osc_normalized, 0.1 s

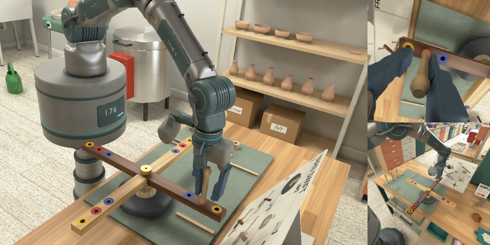R 699 -248 131, 2 1 -100, -100 -1 -2, 30. Base. Camera 964 -811 654, -45 75 -48, 84 54 8

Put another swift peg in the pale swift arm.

[-0.021, 0.099, 0.030, 0.000, 0.000, 0.000, 0.32, 0.000, 0.000, 0.000]
